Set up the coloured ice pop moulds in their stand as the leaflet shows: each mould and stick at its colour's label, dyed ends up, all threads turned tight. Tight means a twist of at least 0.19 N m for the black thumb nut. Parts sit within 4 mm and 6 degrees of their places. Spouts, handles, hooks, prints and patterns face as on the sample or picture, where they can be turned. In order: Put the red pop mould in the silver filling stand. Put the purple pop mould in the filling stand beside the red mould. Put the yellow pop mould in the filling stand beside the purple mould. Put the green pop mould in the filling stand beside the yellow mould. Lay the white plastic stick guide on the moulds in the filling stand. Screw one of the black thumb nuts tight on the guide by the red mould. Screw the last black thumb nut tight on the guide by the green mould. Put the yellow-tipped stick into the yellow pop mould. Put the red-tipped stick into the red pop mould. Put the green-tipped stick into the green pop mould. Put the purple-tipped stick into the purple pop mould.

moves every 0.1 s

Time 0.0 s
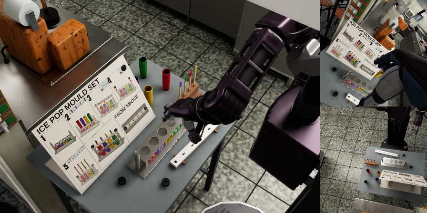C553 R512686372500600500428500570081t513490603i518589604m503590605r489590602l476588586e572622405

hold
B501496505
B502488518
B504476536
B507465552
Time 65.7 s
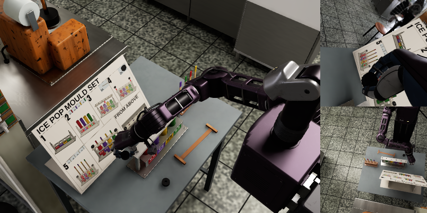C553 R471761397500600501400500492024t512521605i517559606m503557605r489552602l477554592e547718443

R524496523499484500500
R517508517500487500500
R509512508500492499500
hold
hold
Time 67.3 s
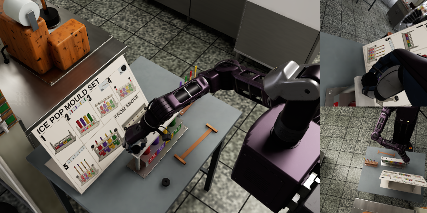C553 R479767405500600499404500473024t513521605i517559606m503557605r489552602l477554592e557720450

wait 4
R500500498
hold
hold
R502501498t500506498i500497499m500498499
R505502498t501500500i501500500m500499500
R510502498500498500500t500497500i500502500m500502500r500502500l500502500
R513502501501495500500t500495500i500503500m500503500r500505500l500505500
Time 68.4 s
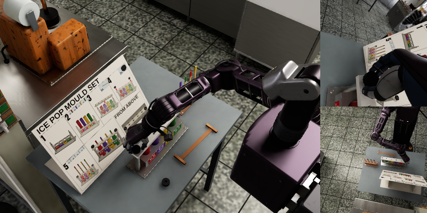C553 R480767405499600499404499471030t513520605i517564606m503563606r489553602l477555592e558720450

R507502512501494500500t500491500i500505499m500505499r500511500l500511500e507491508
R497502521501494499500t500494500m501502499r500511500l500511500
R483502513501494499500i500497500m501500499
R475501494500494500500i500495500m500499500
R484499472500494500500i500496500
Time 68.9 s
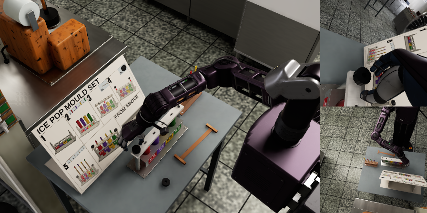C553 R475768408500600500408500461040t512514605i518566605m503566605r489565602l477566592e555717450

R503499462500494500500t500501500
R526499469500494500500m500499500
R536499484500494501500t508510500
R522500509500494500500t504505500
R501500527500494500500t501501500
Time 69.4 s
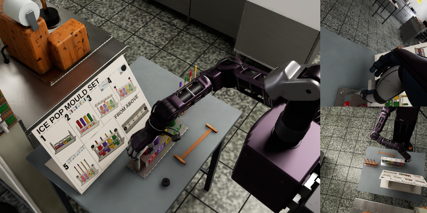C553 R484768401499600500413499451037t513515605i518564605m503564605r490570602l477566592e558718451

R485500535500495499500r500497500
R480501532500495499500r500494500
R477501513500495500500m500493499
R478500490501494500500i499494500
R491499470501494500500i500498500m500499500e482499488
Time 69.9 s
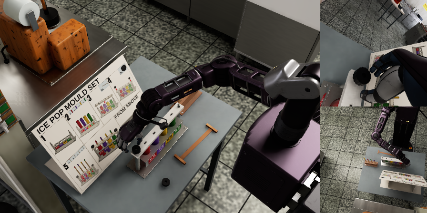C553 R474768407500600500419500442037t513514605i518564605m504564605r490564602l477566592e553715449

R511499464501494500500r500501500e495499497
R531500476500494501500m500501500e513501509
R538499492499494501500t508509500
R520500513500495500500
R495500526500495499500t501502500
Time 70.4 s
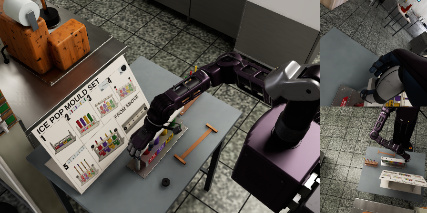C553 R485768402499600500425500434037t513515604i518564605m504565605r490570603l477566592e557715452

R478501530500494499500r500496500
R474501527500494500500t499499500r499493499
R475501508500495500500m499493499r500498500
R480501485500495500500m500498500
R498500468501494500500
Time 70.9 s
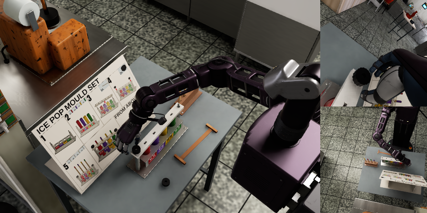C553 R474768405500600499432499426037t512514604i518564605m503564605r490564602l477566592e550714447

R518500468501494500500e502498502
R535499483500494500500t503502500
R538499499499495500500t509509501
R517500516500495500500
R490500524500494500500t501502500
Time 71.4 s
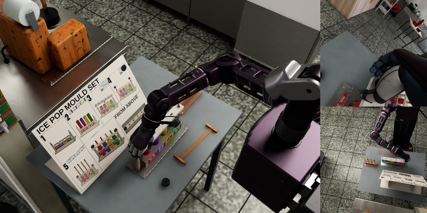C553 R485768403499600500440500420037t514515605i518564605m504564605r490569603l477566592e556714452

R472501526500494499500
R469501521500495499500r499494499
R474501502500495500500m499494499
R483500481501494501500m499498500r500499500
R505499469501494501500r500501500e494498496
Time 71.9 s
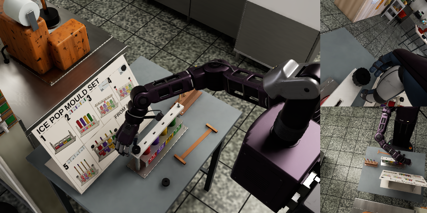C553 R473768404500600500449500414037t513515605i518564605m503564605r489564602l477566592e546715444

R525499473501494500500m500501500r500501500
R538500490500494500500
R537499507499494500500t508509500
R513500519500495500500
R484500522500494499500t501501500
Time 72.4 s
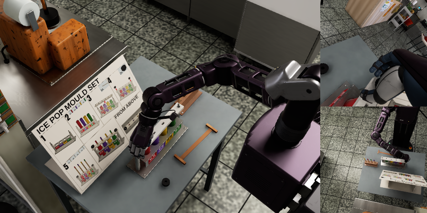C553 R485768405499600500459500409037t513515604i518564605m503565605r490570602l477566592e554715450

R467501519500494499500r500497500
R465501514500495499500m500496499r500494500
R475501496501495500500m499494499r500498500
R488500478501495500500i499494500m500498500
R511499470500494501500i499499500e500500500
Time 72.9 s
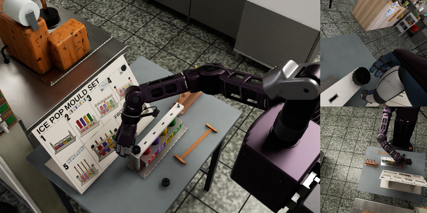C553 R474769403500600500468500405037t513514604i518564605m503564605r489564602l477566592e542715440

R530499477500494501500m500501500e516499516
R539500499500494500500i500501500
R534500515500494499500t508509500
R507500521500495500500
R481500517500495500500t500502500
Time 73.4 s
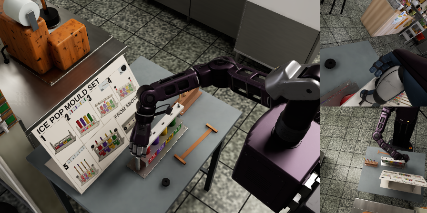C553 R486768406499600500478500403037t513514604i518564605m503564605r490568602l477566592e550715448

R478500510500497499500t499500500
R488500506r500494500
Rm500493499r500498500
Ri499497500m500492499
Rm500490499r500501500
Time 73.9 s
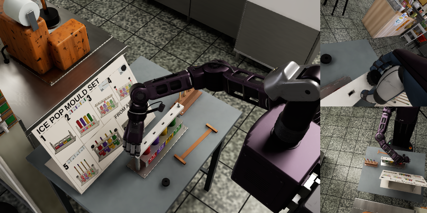C553 R481768407500600499481500402042t512515604i518567606m503571606r490564602l477566592e546715444

R492501503i499495499m500489498
R479501506m500488498
R475501499i499494499m500488498
R484501483i499491499m500495499
R503500473i500496500m500503501
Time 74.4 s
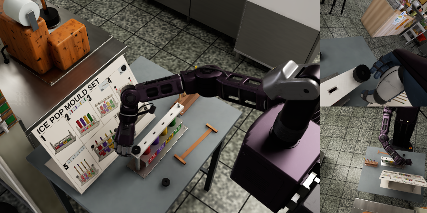C553 R473769404501600500480500402033t512515604i517562605m503558604r490565602l477566592e539714437

R525500475i501501500m500506501e517501517
R537499492500500501500
R539500511t508505501
R521499520t508510500
R492499519t502503500
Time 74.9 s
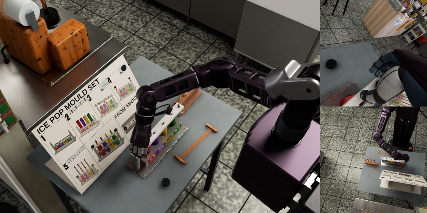C553 R486769406499600500481500402037t513515604i518563605m503564605r490568603l477566592e550715447

R470500513i500501501
R461501510t499499500r499494499
R468501500m499494499
R483501483i498494499r500499500
R503499473m500499500e499499500
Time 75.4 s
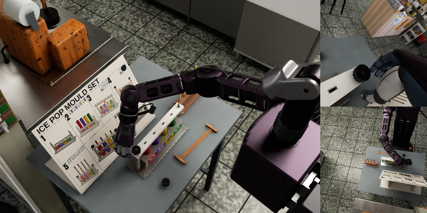C553 R473769404500600500481500402037t513514604i518564605m503564605r489564602l477566592e539714437

R525499475
R537499492
R539500511i501501500
R521499520t508510500
R492499519t502503500
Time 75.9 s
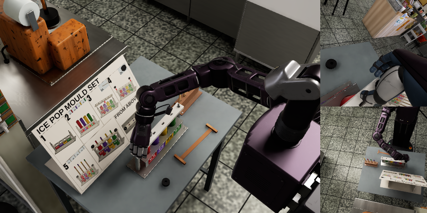C553 R486769406499600500481500402037t513515604i518564605m503564605r490568603l477566592e550715448

R470500513
R461500509
R466500501r499495499
R480501484i498495500r500499500e483496483
R499500479e497498498
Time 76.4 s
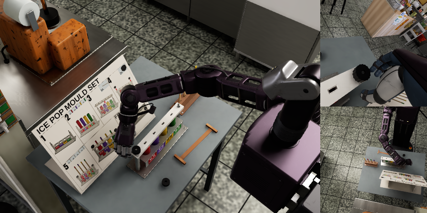C553 R473769404500600500481500402037t513515604i518565605m503564605r489564602l477566592e539714437

R517499490
R521499502
R513499504
hold
hold
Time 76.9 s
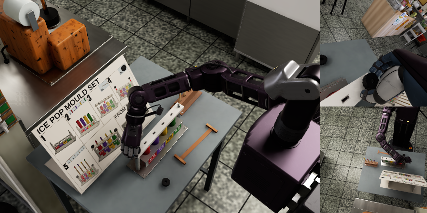C553 R479769405500600500480500402037t513514604i518564605m503564605r490564602l477566592e544714442

hold
R500501500t500504500i500495500m500495500r500495500l500495500
hold
Rt500504500m500495500r500495500
R500500499500501500500t500504500i500496500m500495500r500495500l500495500
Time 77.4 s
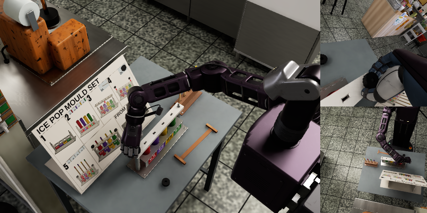C553 R479769405500600500481500402029t513518604i518560605m503559605r490559602l477562592e544714442

R500500499500508500500t500504500i500495500m500495500r500495500l500495500
R501500499500516500500t500501500i499500500m500495500r500495500l500495500
R501500499500521500500i500499500m500499500r500495500l500495500
R501500500500521500500t502513497i499494498m500497498
R501500500500521500500t504526492i500486496m500493497
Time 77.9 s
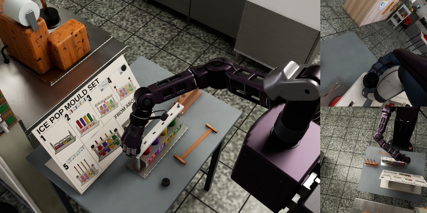C553 R479769405500600500453500412025t512520604i518558605m503558606r490552602l477554592e549715446

R501500499500521500500t505534486i499482494m500489496e509493510
R500499499500521500500t505528489i499484495m500489496
R500499499500521500500t507530487i499483494m501488495
R499499499500521500500
R499499499500522500500t509529488
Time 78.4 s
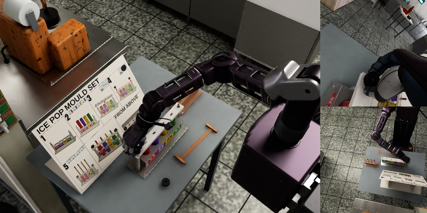C553 R479769405500600500425500434022t511523604i519557605m504558605r490552602l477554592e553712451

R500499498500522500500t507526490i498484495m500489496
R500499498500520500500t506520493i498488496m500491497
R500499499500513500500
Rt506522492i498487496m500490497
Rt507525490i498485495m500489496
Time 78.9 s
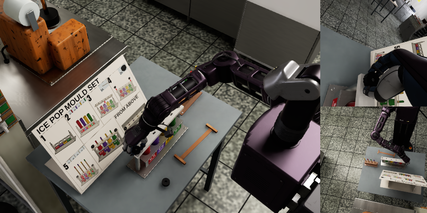C553 R479769405500600500412500453023t512522604i518558605m503558605r490552602l477554592e554712451

Rt507528488i498483494
Rt507530487i499482494m501488495
hold
Ri499482494
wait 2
R501499498500508499500
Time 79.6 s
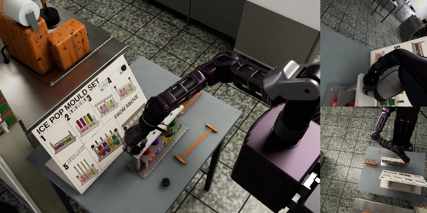C553 R479769405500600500411500454022t513522604i519558605m503557605r490552602l477554592e554712452

R501499498500515499500
R501499498500519500500
R501499499501520500500
R501499499501520500500
R500499499500519500500
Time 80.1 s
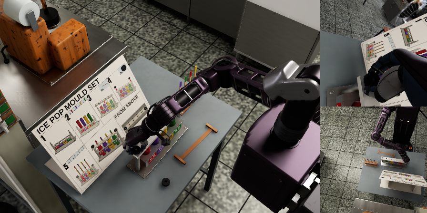C553 R479769404500600500401500484022t510523604i519557605m503558605r490552602l477554592e555717450

R500499499500519501500
R501499499500520500500t510529488i498482494
R500499499500520500500e495506493
R500499500500519500500
R501499500501512500500t513529487m500487495
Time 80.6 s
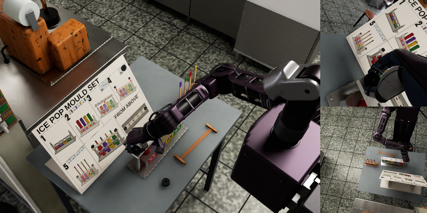C553 R479769404499600500401500516022t508523603i519557605m504558605r490552602l477554592e553721447

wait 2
Rt511523492i498486496m500490496
Rt504508498i499495499m500496499
Rt500499500i500501500m500501500r500501500l500501500
Rt500497500i500503500m500503500r500504500l500504500
Rt501495500i500505500m500505500r500506500l500506500
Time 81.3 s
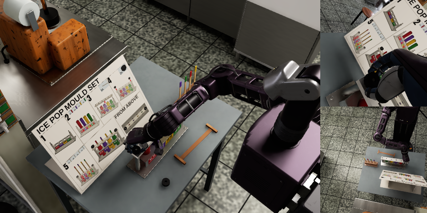C553 R479769404500600500402500518026t508521604i520559605m503560606r490553602l477555592e553722446

Rt503491501i499508500m500507500r500510500l500511500
Rt504493501i498508500m500504500r500510500
Rt503496501i498502500m500501500
Rt502500500
Ri500497500l500501500
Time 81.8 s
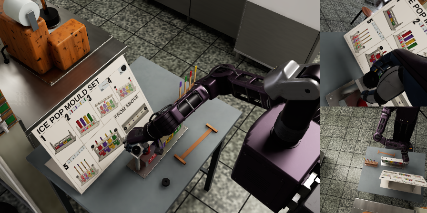C553 R479769405500600500402500518038t512514604i517565605m503565606r490565602l477566592e553722446

hold
Rt501500500
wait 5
R500500498
hold
hold
hold
R502490498
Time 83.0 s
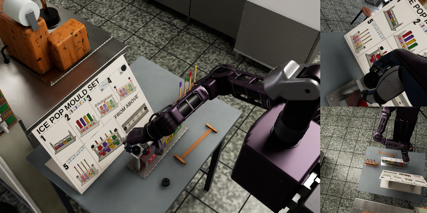C553 R479769404500600500402500518038t513514604i518564605m503565606r490565602l477566592e553722446

R507481495500499500500t500496500i500504500m500503500r500503500l500504500e498484508
R521480487500497500500e499474513
R535490479500495500500r500503500e500470514
R542506475500494499500e501479510
R541523476500493499500e505500503
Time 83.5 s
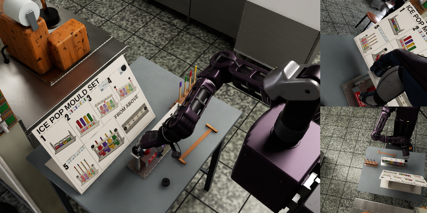C553 R493765396500600500401500511045t512511604i518568605m503568606r490568602l477570592e553712451

R535537478500493499500e510521498
R528545483500494500500e513530495
R520550488500494500500e513531493
R514549492500494500500e516532492
R508541495500495499500e514527492
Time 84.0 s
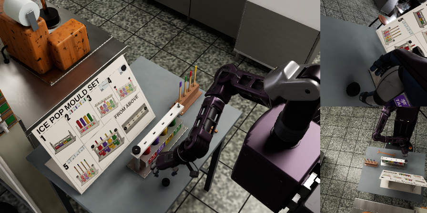C553 R505788390500600500400500500045t512511604i518568605m503568606r490568602l477570592e559725448

R504531497e510519493
R501516498500499500500e504508496
hold
R499500499
hold
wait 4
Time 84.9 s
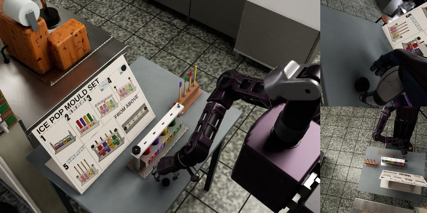C553 R505794390500600500400500498045t512511604i518568605m503568606r490568602l477570592e561730446

R499499500
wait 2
R500500499
hold
R500505499
R500513499
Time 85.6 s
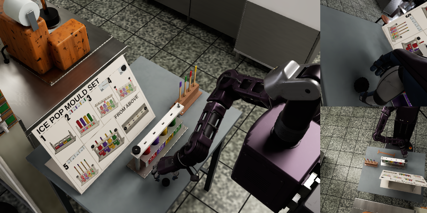C553 R505795390500600500400500498045t512511604i518568605m503568606r490568602l477570592e561730446

R500518499t500506500i500495500m500494500r500495500l500496500
R500517499
R500512499i500495500m500494500r500495500l500496500
R500506499t500504500i500495500m500494500r500495500l500496500
Rt500504500i500494500m500494500r500495500l500496500
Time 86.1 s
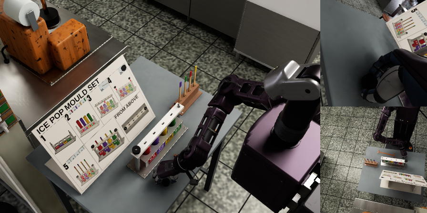C553 R505802390500600500400500498033t513516604i518562605m503561606r490563602l477565592e563734444

R500501499i500494500m500494500r500495500l500496500
R500500499t500504500i500494500m500494500r500495500l500496500
Rt500499500i500494500m500494500r500495500l500495500
Rt500504499i500498499m501499499r500493500l500491500
R500498500t501510498i500497499m501499499
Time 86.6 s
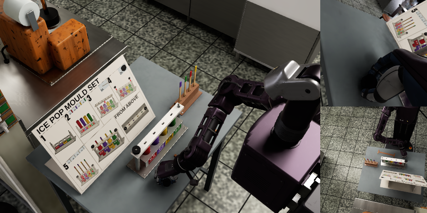C553 R505802390500600500400500498026t512516605i518556606m503554606r490554602l477558592e563734444

R500490500t501514497
R501479503t501512498i499496499m500498499e498487510
R505468511i499493498m500495498r500498500l500498500e503478518
R510461521e510470525
R513460529e519466529
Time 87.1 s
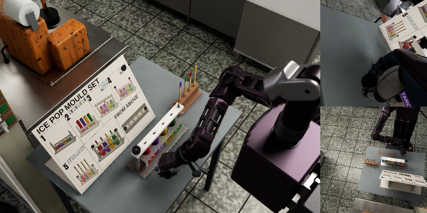C553 R507790394500600500400500498024t513520604i518557605m503556606r490550602l477552592e564726451

R514461535e525463530
R513463539e530462528
R512465540e532460525
R511467541e534459521
R510468543
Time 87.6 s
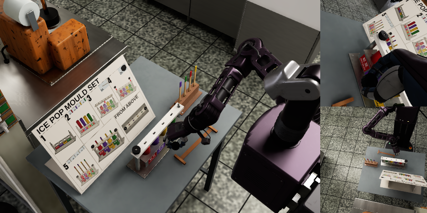C553 R514771414500600500400500498024t513519604i518557605m503556605r490549602l477551592e579706464

R508469544
R506471545
R505475548
R503481550
R501492551
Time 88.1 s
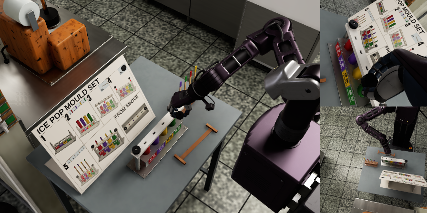C553 R517758438500600500400500498024t513519604i518557605m503556605r490549602l477551592e596689468

R500502548e509484499
R500510536
R500513523
R500510509
R500504502
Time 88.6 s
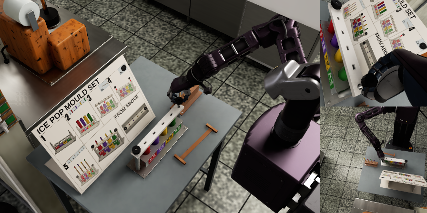C553 R517762455500600500400500498024t513519604i518557605m503556605r490549602l477551592e598686467

hold
hold
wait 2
R500503499
R500506498
R499507498
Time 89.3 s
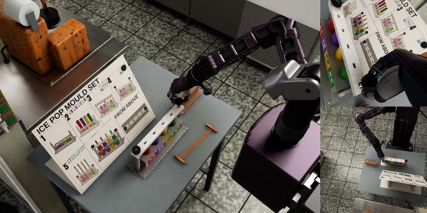C553 R517763455500600500400500498024t513519604i518557605m503556605r490549602l477551592e598687468

R499508499
R500508499
R500508499
hold
Rt500511498i500494499m500496499
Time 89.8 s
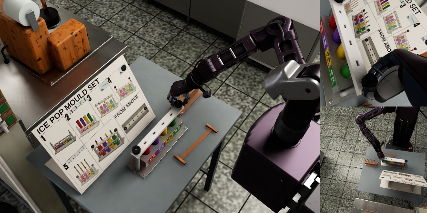C553 R517767455500600500400500498024t513519604i518557605m503556605r490549602l477551592e597690468

hold
R500500498
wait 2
R503501498t500505499i500497499m500498499
R506502497t501500500i500501500m500499500
R510502496500498500500t500497500i500502500m500502500r500502500l500502500
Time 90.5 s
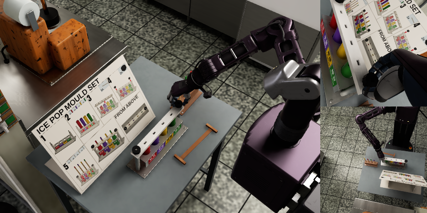C553 R518767455500600500400500498027t512520604i518560606m503559606r490549602l477551592e598690468

R514502498500496500500t500495500i500503500m500503500r500505500l500505500
R511502510500495499500t500493500i500504500m501506499r500512500l500510500e507495500
R503502521499495499500t500495500i500500499m501502498l500512500e498497501
R487502517500496499500t500498500m501499498r500510500l500511500e485500501
R474501501500496500500i499493499m500499499r500506500e475502501
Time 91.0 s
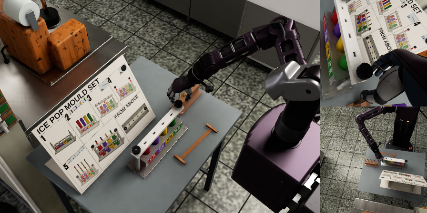C553 R517768460500600500400500490039t512514604i518566605m503565605r490562602l476565592e598689467

R477499478500495500500m500499500
R493499464500495500500
R516499464500495500500
R530499475500495501500t509510500
R524500502500495500500t504505500e525502499
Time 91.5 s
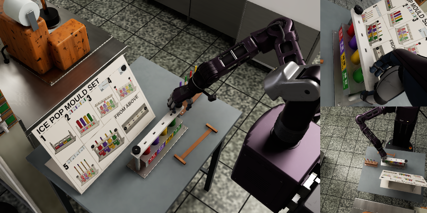C553 R521768448500600500402500481038t513514604i518564605m503565605r490566603l476567592e598691468

R509501525500495500500t501502500e512502499
R497501537500496499500r500496499e501503500
R491501536500496500500t499499500r499493499
R483501519500496500500i499496500m500493499
R475500497500496500500i499494500m500498500r500499500
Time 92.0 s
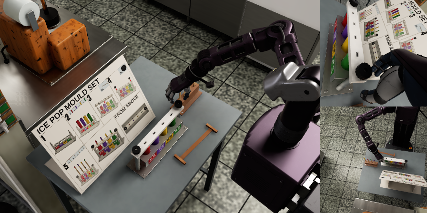C553 R516768461500600499404499473037t513514604i518565605m503564605r489564602l476567592e598693467

R482500473501496500500r500501500
R499499462501495500500
R521499467500495500500i500501500
R533498481500495500500t508510501i500501500e527495499
R523499506500496500500
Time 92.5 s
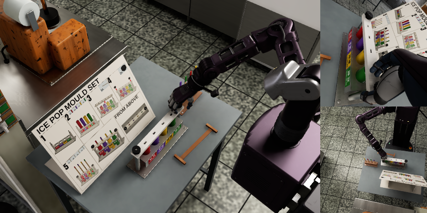C553 R522767449500600500406500465038t512514604i517564605m503564605r489566602l476567592e598691467

R505501526500495500500t501502500
R490502535500495500500r500496500
R485501533500496500500r500493500
R479501515500496500500m499493499r500497500
R476500492500496500500i499494500m500498500r500499500
